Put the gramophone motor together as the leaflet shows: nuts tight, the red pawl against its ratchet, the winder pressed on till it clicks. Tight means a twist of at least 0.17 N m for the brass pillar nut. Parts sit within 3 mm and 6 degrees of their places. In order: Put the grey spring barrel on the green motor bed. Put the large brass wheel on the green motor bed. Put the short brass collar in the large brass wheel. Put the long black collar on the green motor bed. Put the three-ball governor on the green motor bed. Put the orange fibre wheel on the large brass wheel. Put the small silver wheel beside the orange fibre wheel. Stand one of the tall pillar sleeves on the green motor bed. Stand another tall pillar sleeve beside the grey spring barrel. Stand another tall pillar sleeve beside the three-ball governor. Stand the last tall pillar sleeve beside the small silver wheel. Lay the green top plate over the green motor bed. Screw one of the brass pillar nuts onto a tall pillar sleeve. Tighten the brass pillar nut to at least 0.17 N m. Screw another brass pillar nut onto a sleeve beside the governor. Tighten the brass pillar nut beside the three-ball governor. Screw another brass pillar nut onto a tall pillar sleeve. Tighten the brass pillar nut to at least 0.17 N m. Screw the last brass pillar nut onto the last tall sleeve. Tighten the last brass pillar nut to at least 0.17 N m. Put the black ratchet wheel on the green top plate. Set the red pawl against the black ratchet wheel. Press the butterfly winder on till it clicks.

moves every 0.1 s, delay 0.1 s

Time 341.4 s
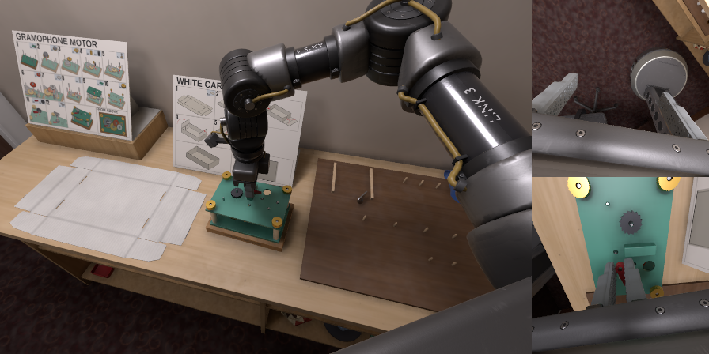C548 R486626349500600499508501600013e542534344 L373587256500600500596500528110e360499198 E483548

R458511506501486501500
R473513504501491501500
R488513503
R497511501500499501500
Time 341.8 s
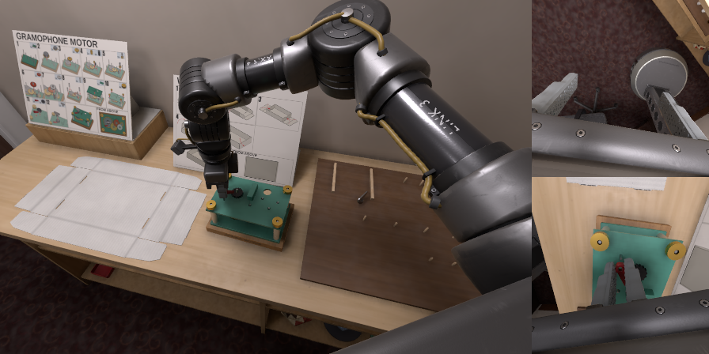C548 R473630351500600500494500600013e529538341 L373587256500600500596500528110e360499198 E483548

hold
R501502500
hold
hold
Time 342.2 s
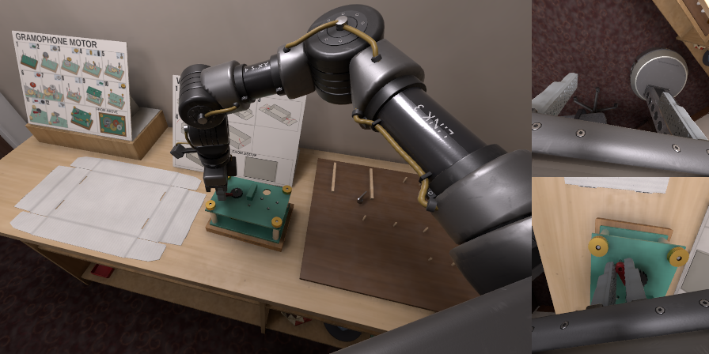C548 R473632351499600500493500600013e529539341 L373587256500600500596500528110e360499198 E483548

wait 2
R501501500
R500502500
R500504500500500499500e497500499
R500504500e497500499
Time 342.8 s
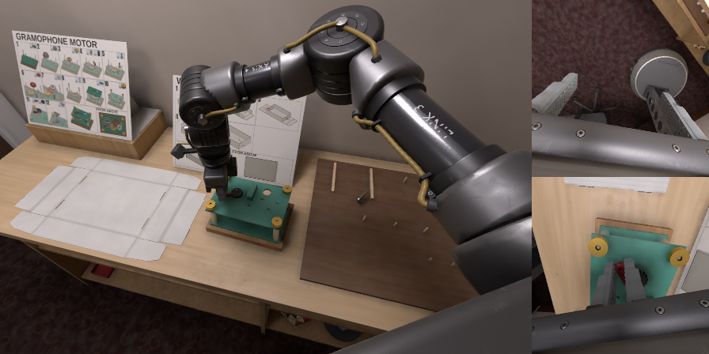C548 R473633351499600500494500600013e528540341 L373587256500600500596500528110e360499198 E483548

R500504500e497500499
R500503500
R500503500
R500504500
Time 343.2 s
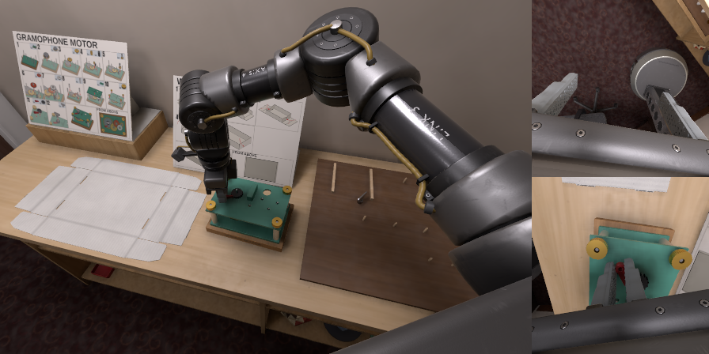C548 R473635351500600500494500600013e528540341 L373587256500600500596500528110e359499198 E483548

R500505500
R500504500501498500500
R500503500501496500500
R500502500500494500500
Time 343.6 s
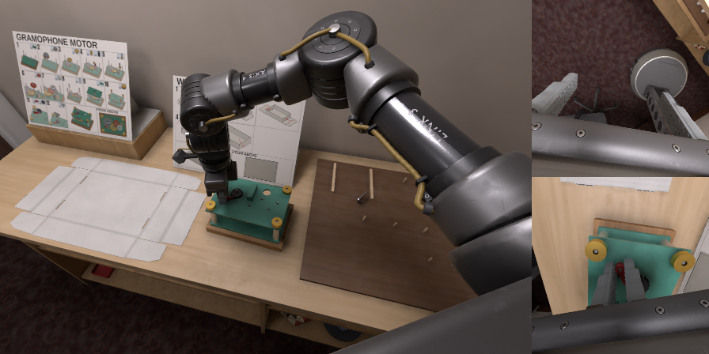C548 R473636351500600500492500600013e527541341 L373587256500600500596500528110e359499198 E483548

R500501500500494500500
R500501500500496500500
hold
hold
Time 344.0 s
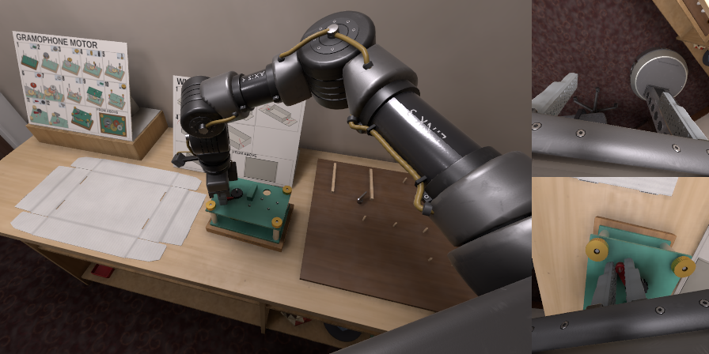C548 R473637351500600500485500599013e527541341 L373587256500600500596500528110e359499198 E483548

R500500500500500500510
R500500500500500500507
hold
hold
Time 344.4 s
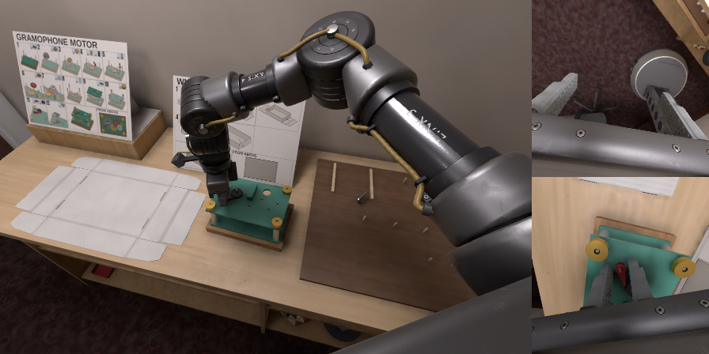C548 R473637351500600500485500599022e527541341 L373587256500600500596500528110e359499198 E483548

hold
R501493500
R502485500500501500500
R513478502500509500500
